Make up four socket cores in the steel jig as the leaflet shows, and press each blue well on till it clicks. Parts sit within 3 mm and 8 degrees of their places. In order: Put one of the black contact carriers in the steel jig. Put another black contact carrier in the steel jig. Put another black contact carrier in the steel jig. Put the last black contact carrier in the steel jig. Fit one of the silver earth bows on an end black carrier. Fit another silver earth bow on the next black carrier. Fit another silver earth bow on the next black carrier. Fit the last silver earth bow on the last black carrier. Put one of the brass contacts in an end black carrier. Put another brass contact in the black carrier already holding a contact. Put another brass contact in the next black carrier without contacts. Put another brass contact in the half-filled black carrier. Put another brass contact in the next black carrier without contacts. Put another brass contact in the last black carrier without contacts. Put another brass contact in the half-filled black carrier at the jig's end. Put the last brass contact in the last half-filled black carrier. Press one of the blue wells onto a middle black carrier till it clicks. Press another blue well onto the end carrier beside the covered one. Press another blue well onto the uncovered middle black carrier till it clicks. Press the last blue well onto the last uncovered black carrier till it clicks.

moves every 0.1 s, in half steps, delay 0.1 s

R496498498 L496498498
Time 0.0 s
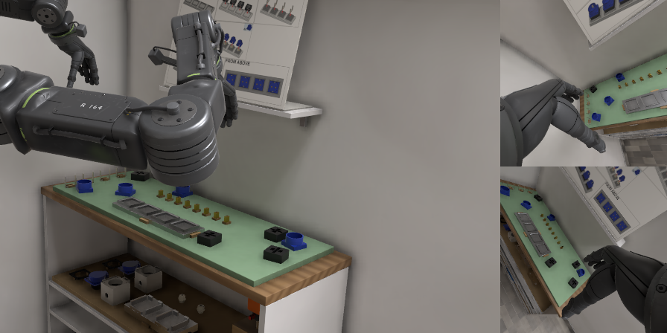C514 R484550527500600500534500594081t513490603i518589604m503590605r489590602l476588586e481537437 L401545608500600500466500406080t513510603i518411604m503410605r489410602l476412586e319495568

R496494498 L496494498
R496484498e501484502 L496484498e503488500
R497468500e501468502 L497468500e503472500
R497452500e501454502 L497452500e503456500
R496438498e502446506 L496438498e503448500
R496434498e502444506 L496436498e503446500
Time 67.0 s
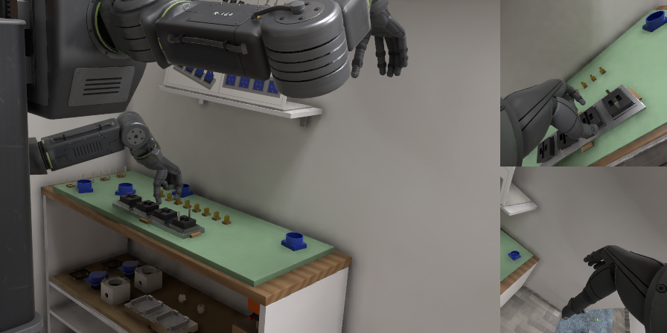C514 R555518508500600500567500574081t513490603i518589604m503590605r489590602l476588586e518505425 L453610594503600495436498423026t513488604i513434605m505464562r492466555l482467550e367577550

L323406598528498484500e348424490
L352388578533506487500e366420496
L393390556531510490500e393424500
L434412533526510495500e426442503
L467446518515508497500e460464502
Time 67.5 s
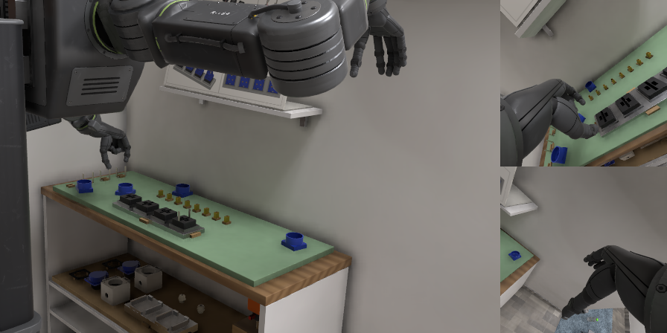C514 R554518508500600500567500574081t513490603i518589604m503590605r489590602l476588586e518505425 L420592613515598512437519425026t513488604i513434605m505464562r492466555l482467550e337563548

L484476507e484484500
Le496496500
hold
hold
hold
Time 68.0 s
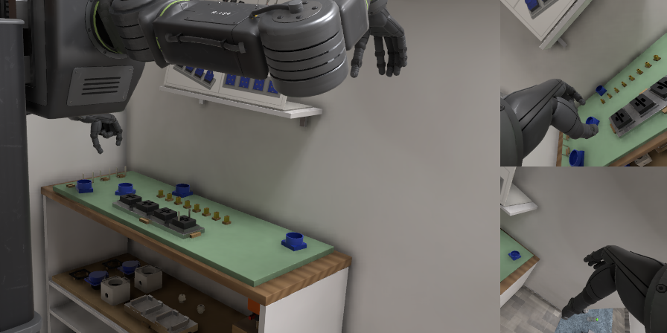C514 R554518508500600500567500574081t513490603i518589604m503590605r489590602l476588586e518505425 L415585615517597518435524428026t513488604i513434605m505464562r492466555l482467550e332558549

L492506514499500502500
L485512530498500503500
L472524553494500506500
L460532572494500506500
L452540590492498507500
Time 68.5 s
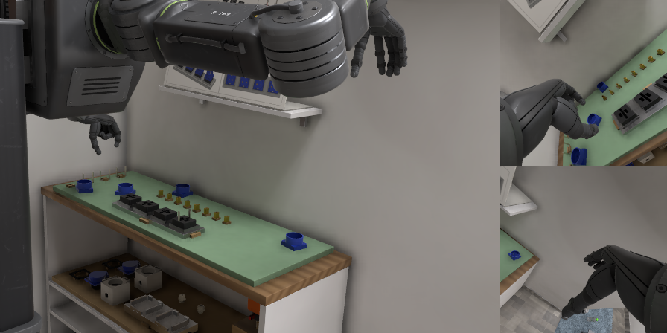C514 R554518508500600500567500574081t513490603i518589604m503590605r489590602l476588586e518505425 L413588621514598516434521428026t513488604i513434605m505464562r492466555l482467550e331557552

L446544601492498507500
L442546607492498507500
L441546609493500508500
L441546609493500508500
L442548607493500508500
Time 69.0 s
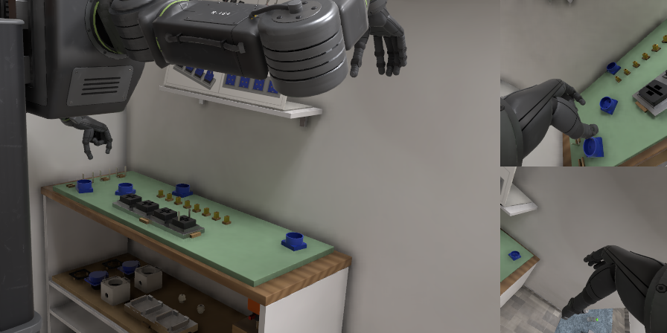C514 R554518508500600500567500574081t513490603i518589604m503590605r489590602l476588586e518505425 L401597642509599509433513427026t513488604i513434605m505464562r492466555l482467550e328551568

L443548606492498509500
L446546601492498509500
L452544590492498509500
L459540574493500508500
L470538552496500507500
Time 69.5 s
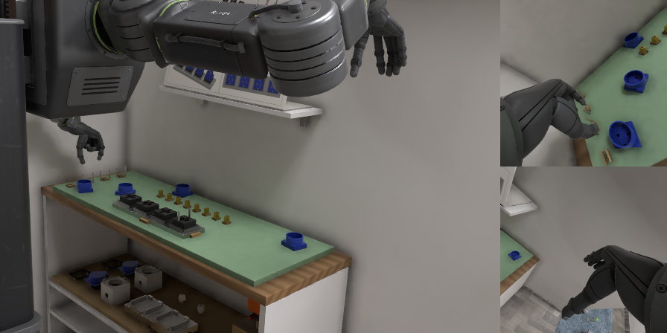C514 R554518508500600500567500574081t513490603i518589604m503590605r489590602l476588586e518505425 L390608664503600503433505426026t513488604i513434605m505464562r492466555l482467550e331544586

L481534533496500507500
L488528516
L494518506
L497510501
hold
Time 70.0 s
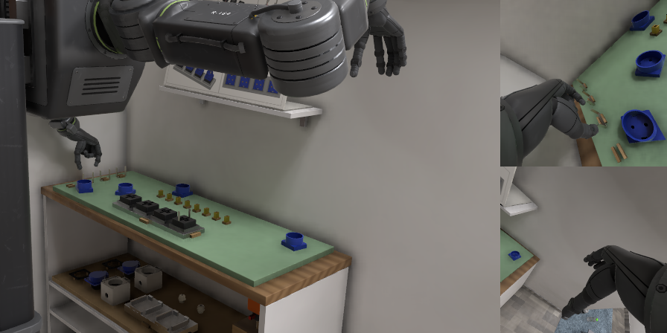C514 R554518508500600500567500574081t513490603i518589604m503590605r489590602l476588586e518505425 L387614670500600500433500426026t513488604i513434605m505464562r492466555l482467550e337545592

hold
hold
L499510497500498500500
L499522497
L499530497499498502500
L500528500t500497500i500502500
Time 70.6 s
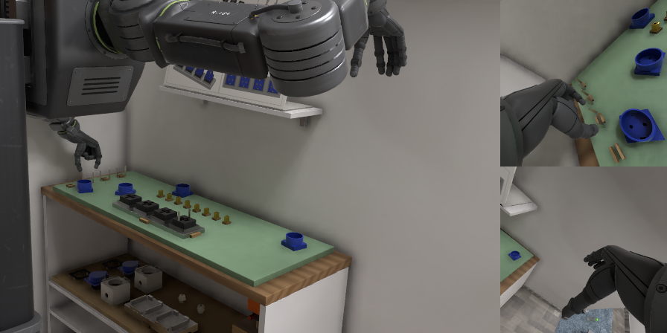C514 R554518508500600500567500574081t513490603i518589604m503590605r489590602l476588586e518505425 L387616669500600500434500425026t513488604i513434605m505464562r492466555l482467550e338547591

L500522500t500495500i500505500
L499514497
Li500502500
Lt500495500i501504500m500500498r500500498l500499498
Lm500500497l500500498
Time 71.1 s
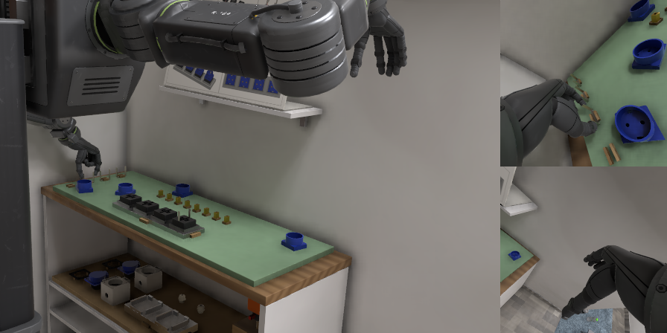C514 R554518508500600500567500574081t513490603i518589604m503590605r489590602l476588586e518505425 L387621669499600500434499425020t513484604i513438605m505464562r492466555l482467550e340549591

Lt500495499i500505499r500500497
Lt500495499i500505499m500500497l500500498
Lm500500497r500500498
L500490500r500499498
L498476499l500499499
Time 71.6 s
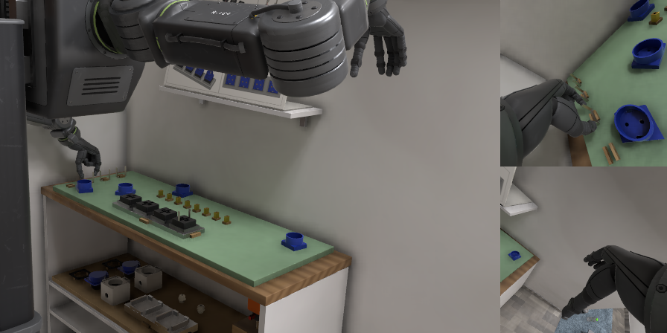C514 R554518508500600500567500574081t513490603i518589604m503590605r489590602l476588586e518505425 L387621669499600500434499425018t513482604i513439605m505463558r492466552l482467547e340549591

L504462493
L515452483501500498500
L535452460
L556454435502500497500
L576464413
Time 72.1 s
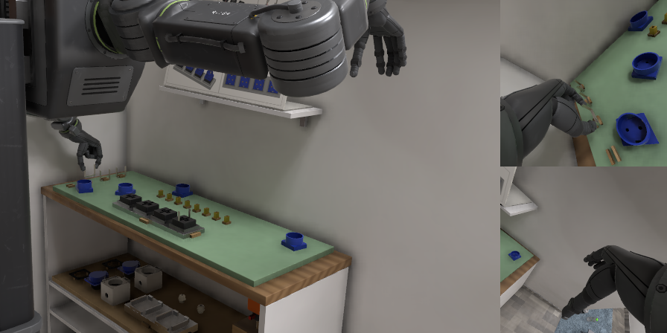C514 R554518508500600500567500574081t513490603i518589604m503590605r489590602l476588586e518505425 L388615668499600500434500425018t513482604i513439605m505463557r492465551l482466546e336546591

L588474401502502497500
L595482396502502497500
L596488394502502497500
L596490394502500497500
L596492394502500497500
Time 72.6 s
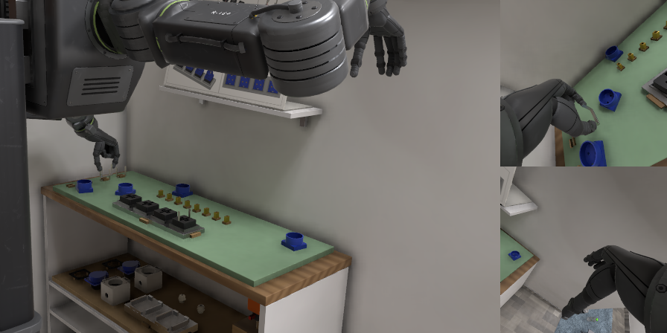C514 R554518508500600500567500574081t513490603i518589604m503590605r489590602l476588586e518505425 L405608650501600502433502425018t513482604i513439605m505463557r492465551l482466546e335552582

L597492392502500497500
L596492391502502497500
L595492393502502497500
L596492394502502497500
L595492396502500497500
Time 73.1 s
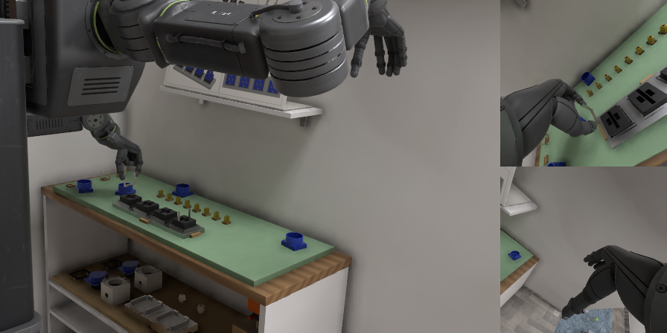C514 R554518508500600500567500574081t513490603i518589604m503590605r489590602l476588586e518505426 L428607625503600504433505426018t513482604i513439605m505463557r492465551l482466546e345565570

L595492396502500497500
L588494401503500495500
L580498410
L564506426502502497500
L546516446502502497500
